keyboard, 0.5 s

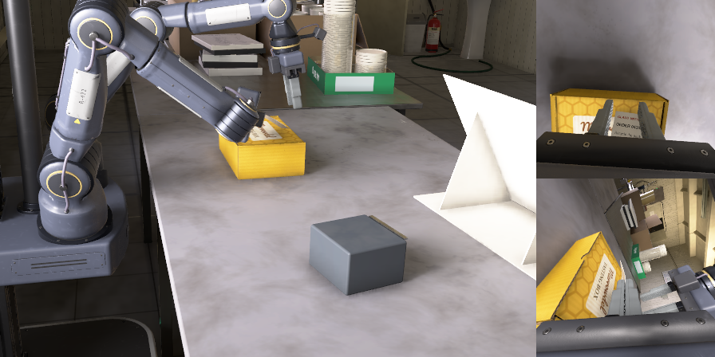R -37 384 1489, 8 17 98, 25 -96 14, 0. L 71 379 1563, 18 98 -1, 23 -5 -97, 36. Base. Camera 532, 1 35 94, 100 -2 0

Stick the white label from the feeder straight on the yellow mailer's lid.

R> a5 w6 q2 x1
